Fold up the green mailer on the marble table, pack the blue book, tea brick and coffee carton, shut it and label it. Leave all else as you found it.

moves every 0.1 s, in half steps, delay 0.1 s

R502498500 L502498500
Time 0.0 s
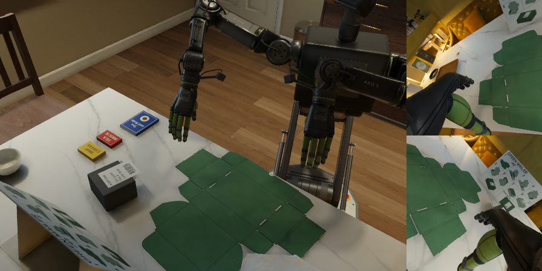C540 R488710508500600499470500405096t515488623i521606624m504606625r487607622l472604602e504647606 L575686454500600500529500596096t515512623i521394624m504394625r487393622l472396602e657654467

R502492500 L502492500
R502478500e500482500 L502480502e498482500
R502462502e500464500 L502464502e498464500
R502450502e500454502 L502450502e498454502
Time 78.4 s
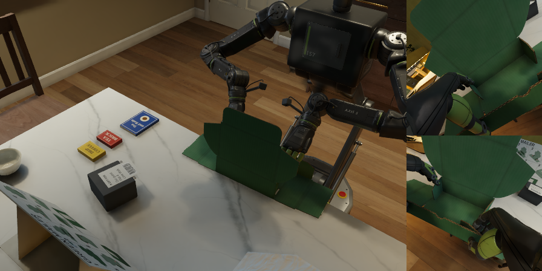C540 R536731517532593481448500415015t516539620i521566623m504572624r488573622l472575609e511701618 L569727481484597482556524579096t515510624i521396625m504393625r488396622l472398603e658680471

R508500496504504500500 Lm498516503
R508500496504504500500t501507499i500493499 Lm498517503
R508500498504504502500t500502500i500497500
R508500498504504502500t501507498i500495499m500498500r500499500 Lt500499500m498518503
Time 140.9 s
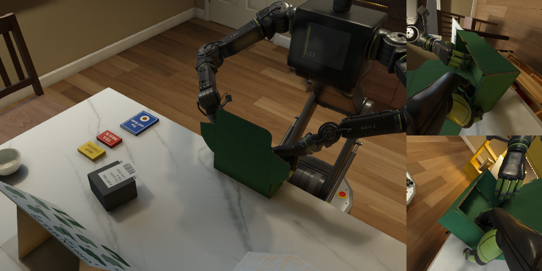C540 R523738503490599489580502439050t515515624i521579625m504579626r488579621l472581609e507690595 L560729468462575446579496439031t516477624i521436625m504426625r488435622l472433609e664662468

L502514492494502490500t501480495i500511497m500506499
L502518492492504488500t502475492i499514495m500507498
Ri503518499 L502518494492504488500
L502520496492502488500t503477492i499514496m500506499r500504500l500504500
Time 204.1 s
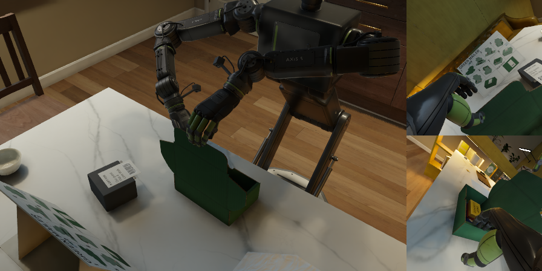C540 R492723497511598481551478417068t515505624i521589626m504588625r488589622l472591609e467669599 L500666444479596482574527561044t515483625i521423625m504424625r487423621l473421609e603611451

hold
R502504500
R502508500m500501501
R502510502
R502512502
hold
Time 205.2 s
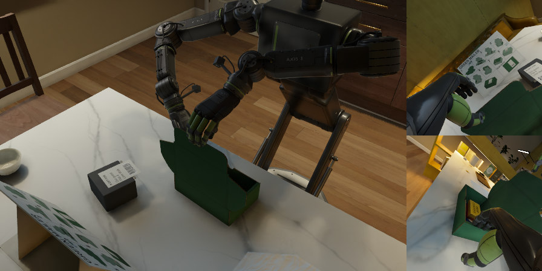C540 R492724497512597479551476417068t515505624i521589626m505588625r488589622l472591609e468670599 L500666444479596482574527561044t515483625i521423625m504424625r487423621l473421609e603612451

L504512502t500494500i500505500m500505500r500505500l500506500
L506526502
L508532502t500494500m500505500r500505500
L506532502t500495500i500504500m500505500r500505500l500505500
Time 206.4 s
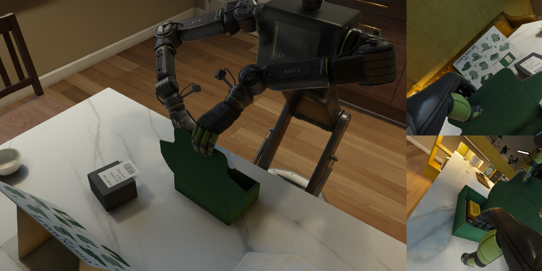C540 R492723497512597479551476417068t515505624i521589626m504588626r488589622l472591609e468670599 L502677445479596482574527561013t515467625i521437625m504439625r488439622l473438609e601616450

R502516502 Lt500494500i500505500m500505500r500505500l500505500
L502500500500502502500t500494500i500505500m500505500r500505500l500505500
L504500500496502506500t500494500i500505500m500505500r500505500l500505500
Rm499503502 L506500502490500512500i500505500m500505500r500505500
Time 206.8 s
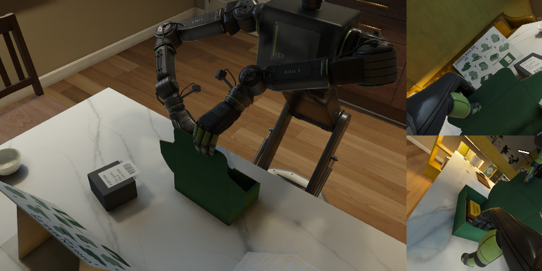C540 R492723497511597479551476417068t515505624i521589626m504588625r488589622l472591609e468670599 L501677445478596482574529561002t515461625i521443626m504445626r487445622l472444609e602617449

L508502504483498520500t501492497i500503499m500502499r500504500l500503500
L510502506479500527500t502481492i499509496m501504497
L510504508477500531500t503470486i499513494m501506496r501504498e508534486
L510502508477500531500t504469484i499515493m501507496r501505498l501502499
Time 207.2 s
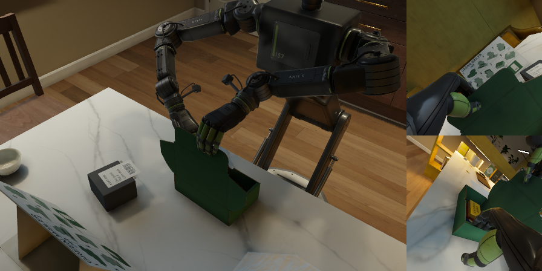C540 R492723497511597479551476417068t515505624i521589626m504588625r488589622l472591609e468670599 L502677446464588469568548555000t515460625i521444625m504447625r487448622l472446610e604621447

L510502508477500531500t504469485l501503499
L510504508475500531500
Rm499503501 L508504508475500533500l501503499e492548494
L508506508475500533500e488548498
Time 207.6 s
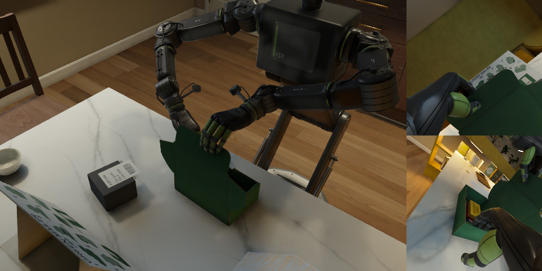C540 R492723497511597479551477417068t515505624i521589626m504588625r488589622l472591609e468669599 L504678447446571455556570545000t515460625i522445625m504447625r488449622l472446610e605630445

L508506510475500533500e482550501
L510506510477500533500e482554503
Rm499501502e500502494 L510510510477500535500e480556505
Rm499500502 L512516508475498535500e484574508
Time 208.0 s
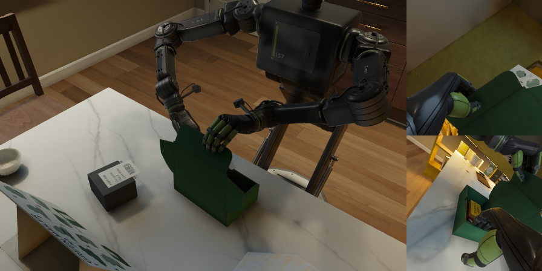C540 R492724497511597479551477417069t515505624i521589626m503590625r488589622l472591609e468670599 L505680449433548444538587530000t515460625i522445625m504447625r487449622l472445610e602640444

Rm500499502 L512518510477500535500e496588508
L512522510477500535500r501506497l502505498e502596512
L510526508477500533500e503596518
Rm500498502 L508530508479500531500t503476490i498510496m500505498r501505498l502504499e503592524
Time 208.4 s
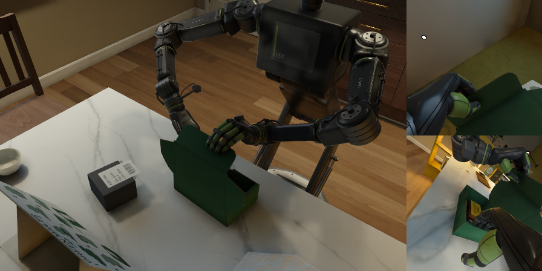C540 R492724497511597480551477417069t515505624i521589626m503590625r488589622l472591609e468670599 L507683452424520438517598512000t514460625i522446625m504447625r487448622l473444610e601657446

L504538502t501492497i499503499m500502499r500502499l500501500e497566522
L498544496502500502500t500501500i500498500m500499500r500499500l499499500
Rm501498501 L496534494508500492500t500504500i501496500m500497500r500498500l499496500
R502514502 L498520496510500490500t500502500i501499500m500501499r501501499l499498500
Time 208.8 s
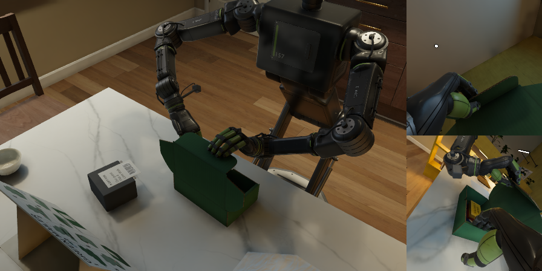C540 R492723497511597479551477417069t515505624i521589626m503590626r488589622l472591609e468670599 L508689453423509437508600505001t514460624i522444625m504444626r487445623l473444610e601670449

Rm501497501 L500512498510500488500t500503500i501498500m500500499r501500499l500497500
L502510498510500488500t501508500i500494500m500496499r500493499l500492500
L502508498510500488500t501509500i500490500m501492499r500492499l500491500
Rm500497501 L500508498508498488500t501506500i499491500r501495498l500494500
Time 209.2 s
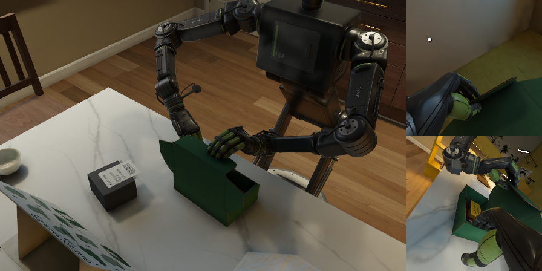C540 R491723497511597479551477417069t515505624i521589626m504589625r488589622l472591609e468670599 L508691453424519438515598512011t514465624i523439625m504439626r487439623l472438610e603669449

Rm500496501 L500508498508498488500t500506500i499489500m501493499r501493498l500495499
L502508498508500488500i498492500m500496499r501494498
L502506498506500492500i498497500
L500504498i499505500r500499499l500499500
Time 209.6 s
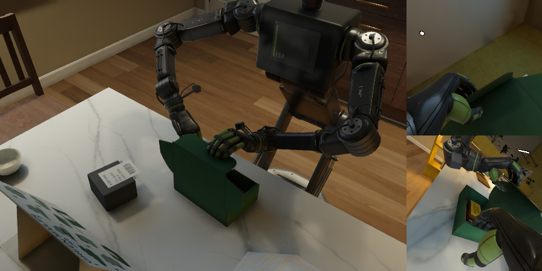C540 R492723497511597479551477417069t515505624i521589626m504589625r488589622l472591609e468670599 L509692453426528439522596518030t515472624i521427625m505428625r488429621l473431609e605668448

Li500507500m500503500
Rm501496501 Li500507500m500505500r500501500
Li500507500m500505500r500504501
Rm501495501 Li500507499m499505500
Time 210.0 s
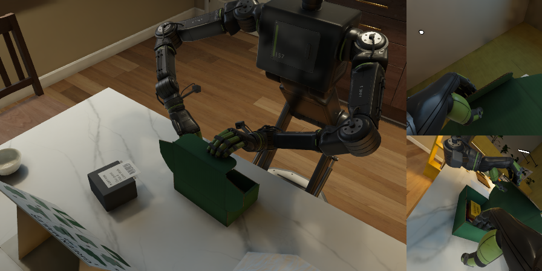C540 R492723497511597479551477417069t515505624i521589626m504589625r488589622l472591609e468670599 L508692453426528439522596518028t515473624i521430626m504430625r488429620l473431609e605668448

Lm499505500
Li500506499m500505500r500502500
Rm500495500
Lt500502500i500502499m500501500r500498500l500497500
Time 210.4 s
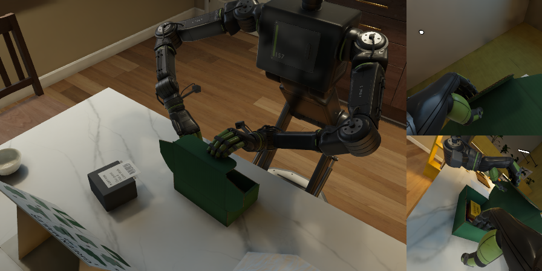C540 R491723497511597479551477417069t515505624i521589626m504589625r488589622l472591609e468670599 L508692453426528439521596518025t515473624i521433626m504433625r488432621l473431609e605668448

L500508496506500490500
Rm500495501 L498512494513498480500l500498500
R502512506506500500500 L498516494515498476500t501504500i500498500m500497500r500497500l500497500e504480492
L498520494517500474500t501502500i500499499r500499500l500499500e504478492
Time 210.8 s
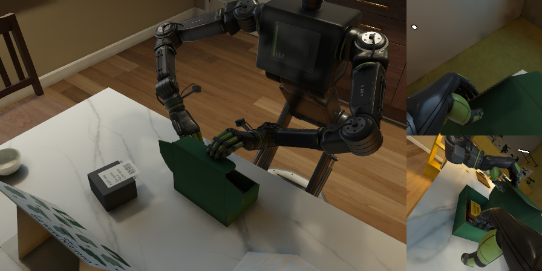C540 R492724497511597480551477417068t515505624i521589626m504588625r488589622l472591609e468670599 L508693453429537441529593524029t514475624i521432625m504430626r488430621l473428609e606667447

Rm501495501 L496526490519500475500t500505500i500495500m501496499r500495500l500495500e506482492
L494528488519500477500t500502500i500498499m501500498r500498500l500498500e504484494
L490530486519500477500t500506500i500493500m501499498r500494500l500494500
Rm501494501 L487530482519500477500t500504500i500495500m501503498r500497500l500497500
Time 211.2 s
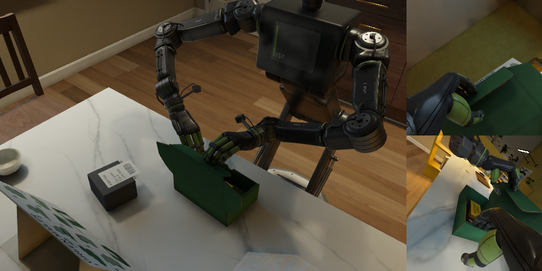C540 R491724497512597480550477417069t515505624i521589626m504589625r488589622l472591609e468670599 L507698451436555447543584535040t515479624i521427625m504420626r488426621l473424609e606663445

L485528478517500478500t500505500m500503499r500496500l500496500
L483526475515500480500
R504514504 L487520480510500486500m500504500
Lt500503500i500497500m500501501r500497500l500497500
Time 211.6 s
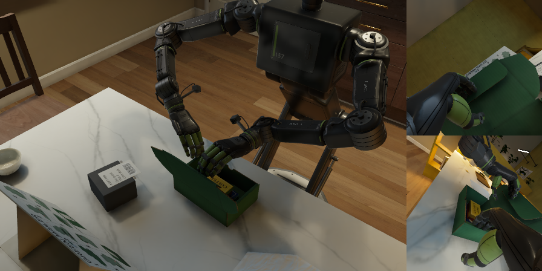C540 R491724497512597479550476417068t515505624i521589626m504589625r488589622l472591609e468670599 L504703447444569453553573543047t515484624i521422625m504421624r488422621l473420609e606660445

L514486508504504492500t500515500i500485500m500487501r500485500l500490500e508474492
L535462527508510484500t500515500i500485500m499484501r500488500l499485498e526452485
L549444536513514478500m499482501r500487500e543434481
Rt500497500i500502500m500498502r500503500l500503499 L557436538513516474500i500496500m499485500r500495500l500495498e551418482
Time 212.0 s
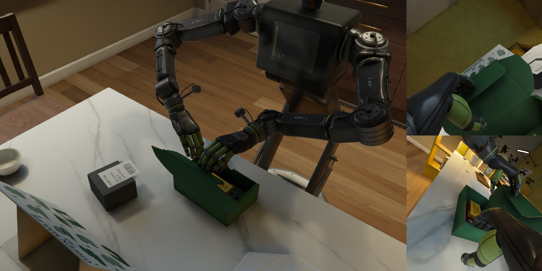C540 R491724497512597479550476417068t515505624i521589626m504588625r488589622l472591609e468670599 L509699451448575460561566544072t515497625i521409625m504410625r488410622l472408608e608655443

R502506508t500495500i500505500m500501502r500505500l500504498e500502496 L555438528515520472500e558412488
R500496510m500502502e498492500 L552444512515520470500m500499500e566412494
R494464508502496502500m500502501 L546448491515520470500m500505500e568412502
R488424506498490502500 L541458479515522472500m500507500e564418510
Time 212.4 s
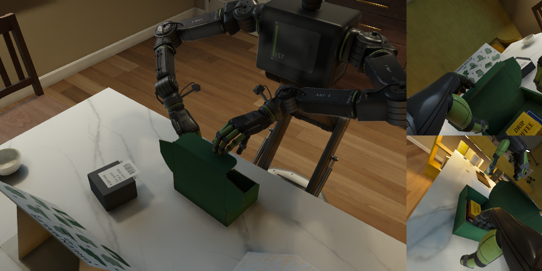C540 R491723498512597481551478417076t515501624i521593626m504590627r488593622l473591608e468669600 L520687456461588475579547540081t515500624i521407625m504401625r488406622l472405607e621637441

R484400500490484504500m500503499 L537462473513524476500e560430514
R484398490482476503500 L533468473509524480500e545438517
R483404481478472503500m500502499 L527476471504526488500e539452517
R481410475478470503500 L521482471500530496500e536472513
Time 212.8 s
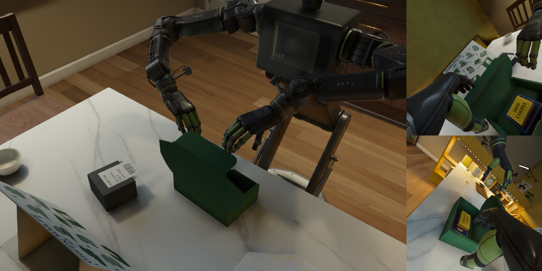C540 R487701496513595472563471428078t515501624i521593626m504593626r488594622l473591608e466664600 L528680451472595489591530528078t515500624i521407625m504406625r488406622l472405607e633621444

R477426467480472503500 L517488472498532502500e532490507
R475444457482476501500 L515494474494532504500e526500503
R473458451484478502500 L513498476494530506500e520510501
R472470445486482504500 L511496478494526508500e520524497
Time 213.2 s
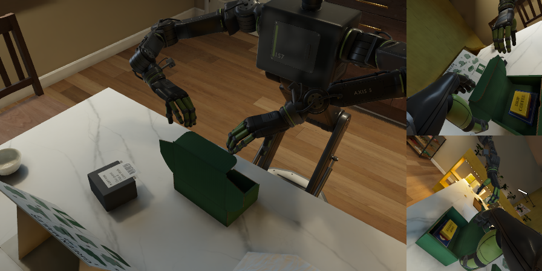C540 R482687488518590461576462447078t515501624i521593626m504593626r488594622l473591608e465663591 L531678445469595493595532505078t515500624i521407625m504406625r488406622l472405607e641617446

R472482443488484504500 L509496480494524508500e522554489
R470486439488484502500 L509496482494526508500e520580485
R464488431488484502500 L511498478494530508500e520582489
R464488429488484504500 L511496476494532508500e508570492
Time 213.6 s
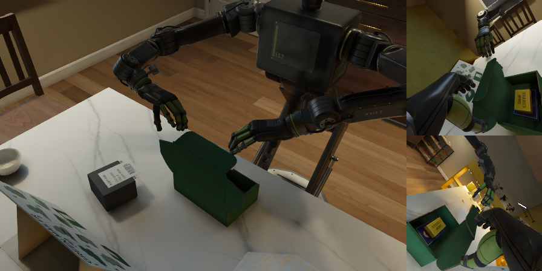C540 R475683474523586455583459462078t515501624i521593626m504593626r488594622l473591608e466663574 L532677440462592495592537486078t515500624i521407625m504406625r488406622l472405607e646628444

R479492457492490504500 L507496474492534510500
R494496488 L501498476492536510500
L495500480492538510500
L487502480492536512500
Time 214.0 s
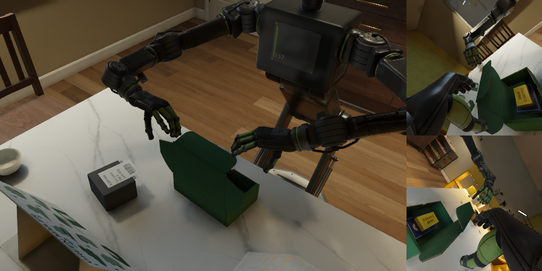C540 R472682466524585453585458469078t515501624i521593626m504593626r488594622l473591608e469661559 L533677434456590501582541461078t515500624i521407625m504406625r488406622l472405607e646642442

L481506477492536512500
L475510475492536510500
L471512475490536510500
L467512477490536510500
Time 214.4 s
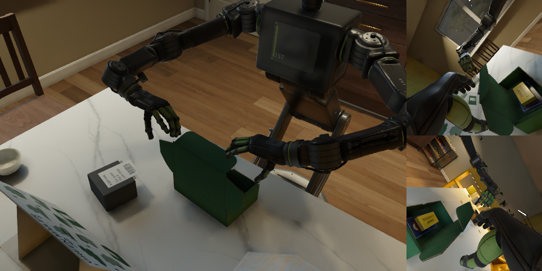C540 R472682466524585452585458469078t515501624i521593626m504593626r488594622l473591608e469661560 L528679428450586509564544438078t515500624i521407625m504406625r488406622l472405607e634649441

L467510479492534508500e396520511
L469510481492532508500e385518519
L482508489496520504500
L496502498
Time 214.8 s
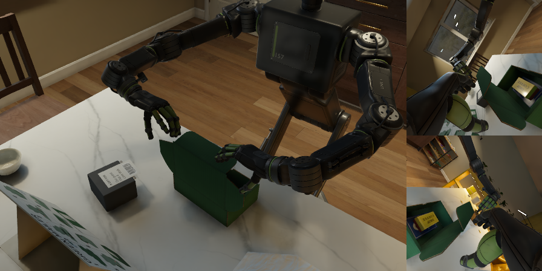C540 R471682466524585452585458469078t515501624i521593626m504593626r488594622l473591608e469661560 L521681424447583517543544421078t515500624i521407625m504406625r488406622l472405607e612654442

L504498498498500500500
L506498500
hold
hold
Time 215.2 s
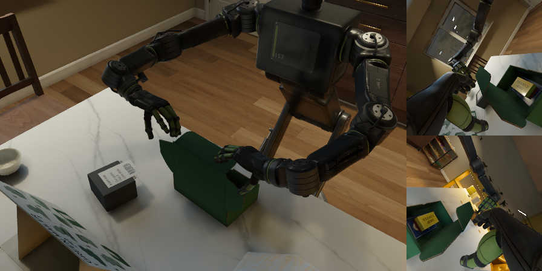C540 R472682466524585452585458469078t515501624i521593626m504593626r488594622l473591608e469661560 L521681424447583517543543421078t515500624i521407625m504406625r488406622l472405607e609654443

hold
L500496504
R504498502
hold
hold
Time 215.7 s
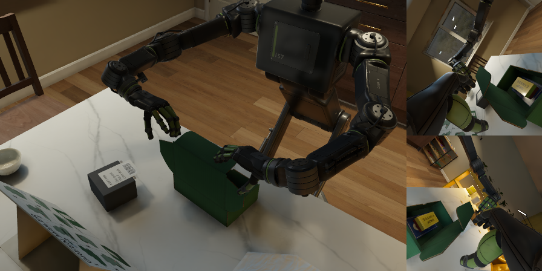C540 R472682466524585452585458469078t515501624i521593626m504593626r488594622l473591608e469661560 L520681424447583517543543421078t515500624i521407625m504406625r488406622l472405607e609653443

hold
R518516495500508490500 L486516512510496496500
R530532487501514480500 L473532517518492495500
R524538491500510486500 L476536515514494496500
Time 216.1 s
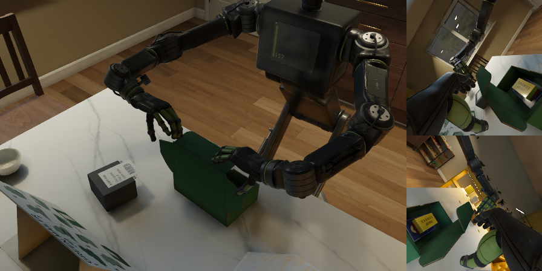C540 R474684465527584452582454465078t515501624i521593626m504593626r488594622l473591608e469663561 L518684425449583520545546424078t515500624i521407625m504406625r488406622l472405607e607654444

R512532494 L488532508504498500500
R506528498498498502500 L498528504498502502500
R504524500496496504500 L502524502496504502500
R504522500498496504500 L504520502494504502500
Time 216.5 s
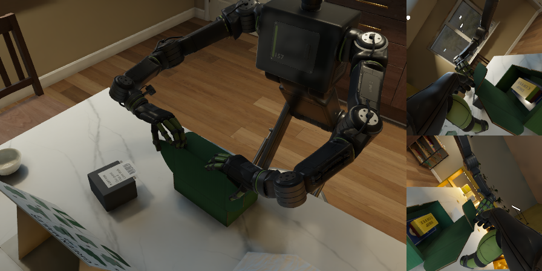C540 R476691464528582450579451464079t515500624i520595625m504593626r488594622l473591608e471668561 L515690426448583523546549426079t515500624i521405625m504406625r488406622l472405607e602658446

R502522500500498504500i501497500 L502522504
R504522500506504500500i502495500 L502522504502494492500i501505501
R506520502512512496500i502494501 L502520506506488486500i502507501
R510516506518518491500i502493501 L504518510511482482500i502508502
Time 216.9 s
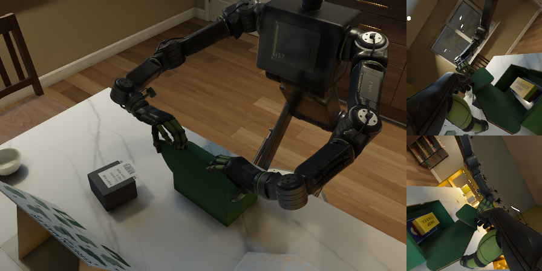C540 R476693464529582450578450463080t515500624i520598624m504593626r488594622l473591608e472670561 L516692426448583523547550427081t515500624i520401624m504406625r488406622l472405607e602660446

R512514508522522487500i502492502 L508516512517476480500i502510502
R512514510521524483500i501491502e491504532 L508516512521474483500i501511502
R514514510517524478500i501491502 L506516512524476489500i501512502
R514516508513524474500i500490501m501500499 L506518512526476491500i499512502
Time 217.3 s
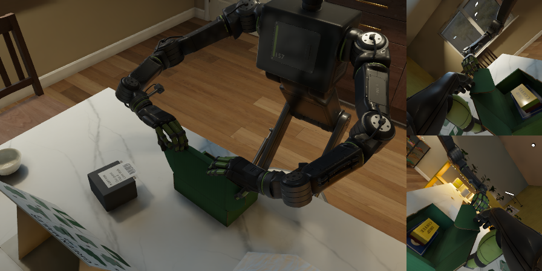C540 R478694466532584455564446445080t513500624i522597625m504594626r488594622l473591608e470671567 L518693429452583528563555445080t514500624i523402625m504406625r488406622l472405607e610662444

R512518508509524472500t502500500 L506518512526476493500t502500500i499513502e538534503
R514518506505522472500t503500500i499491501 L504520514526476499500t503500500i497513501e538550511
R514518506501522472500t506500500i498490501 L504522514528476505500t505500500i497513501e536556515
R516520506495522472500m500499500 L504522514528478509500e533558521
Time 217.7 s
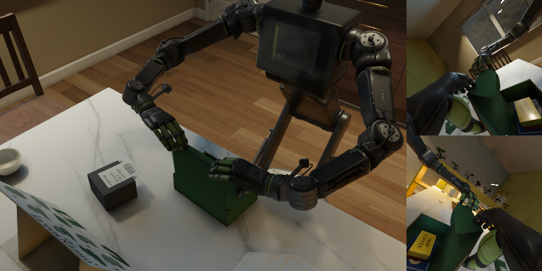C540 R480695467542577452541437434080t511500624i523594625m504594625r488594622l473591608e470675574 L518694431447576537570564468080t511500624i524405625m504406625r488406622l472405607e618670445

R516520504491520472500t507500501i497491501 L502522512526480513500t507499501i496512501e527562527
R516520500485518474500t507500501m501498501 L500522512523480519500i496512501e519572537
R516520498481516475500t507501501i496491501m501497501 L498522512521480521500t507499501i496512501e513576544
R516518498481514479500t506501501e546568511 L498520510518484517500i496512501e505562540
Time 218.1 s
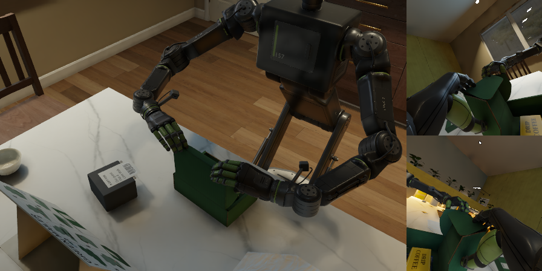C540 R483697467548562438518424437080t514499624i523593626m503595625r488594622l473591608e474684581 L518696434432560542563577490078t515500624i523407625m504406625r488406622l472405607e624683451

R514518500484510486500 L500518508512490512500i496511501e499544532
R516516506486502496500t504501500m502496500 L506516512502502514500e491532526
R520516511484492504500t501504501i499497500m501498500e530534493 L513518518492512516500i495511500
R524518515480484507500t501509501e536538485 L517520523487516520500t503499500
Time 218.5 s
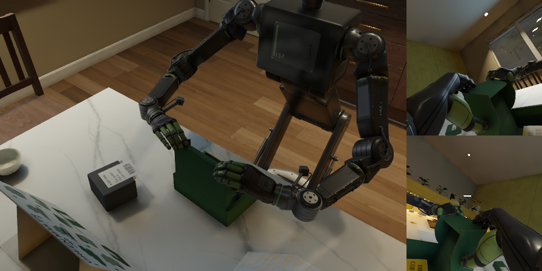C540 R485698468550551429510416447080t515499624i522591626m503595626r488594622l473592608e481694583 L519697436424549543552585494078t516500624i522407626m504406625r488406622l472405607e624693458

R527520519476480511500t501512501i499496500m501497500 L521522525487520524500
R529520521474478513500 L521524527485522522500m501500500
R529520519474476513500t501509501 L521526527483524520500m501501500
R527520519476474515500t501508501i499496501 L521526525481524519500
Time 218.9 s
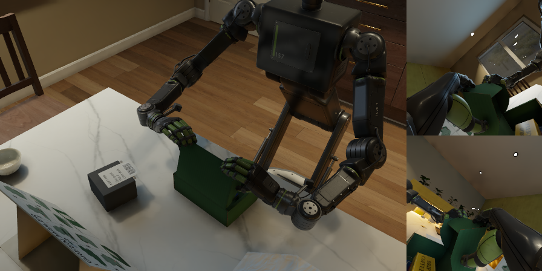C540 R489701474555544429526410464078t514502625i522592626m503596626r488594622l473592608e486700580 L523700441424543549536590476078t515500624i520408625m503406625r488406622l472405607e620695460

R527520519478472515500t501506501i499497501 L519526525481526519500
R528522517479472517500i499498500m501497500 L519528523482526515500i498510501
R528524517479474519500t501508501i499497500m501496500 L517530523480524513500m501501501
R526526515479474521500t502512501i499496500 L515528520480522513500i499509501m502501501
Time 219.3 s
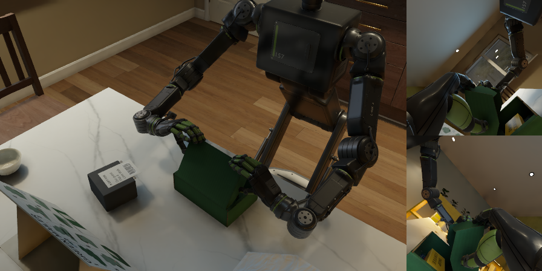C540 R494705478562542434543411485078t514501625i522591626m503596626r488594622l473592608e487700575 L528705446428541556517589457078t516500624i520408626m503406625r488406622l472405607e614693459

R524526515483474520500 L513526518482520511500i499509500m502502501
R518514509490482512500t502511501 L508516512490514506500t503498501i499508500
R514504502 Lt503497501i498507500
Lt503496501i498506500
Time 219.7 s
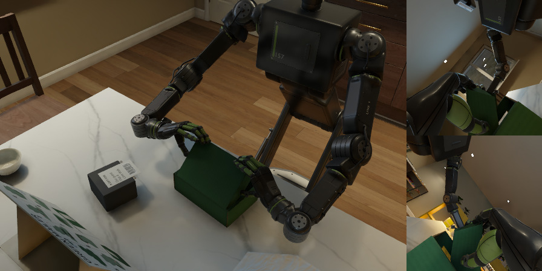C540 R496710481565544438555417499077t514501625i522590626m503595626r488594622l473592608e487698571 L530709449432543559505584446079t516502624i521409626m504407626r488406622l472405607e608690458

Rt501510501i499498500 Li498505500
L500500502500498498500t501493501m500504500r500504500l500503501
L506486498500488488500t500493501i499502500
L514470492503476480500t500494500
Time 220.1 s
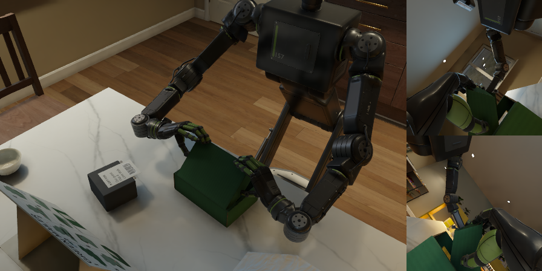C540 R496710481565544438555417499077t514501625i522590626m503595626r488594622l473592608e487698571 L531708449432545558508583445078t515502624i521410626m504407626r488408622l473406607e609690458

L518460491505472478500l500501501
Rt501510500i499497500 L516460492505470476500t500494501i500502500e584502495
Rt501510500i499496500m502495500 L512470498503470476500t500485500i500508500m500505499e578494494
L506476504503472476500t499500500i500499500m500500499
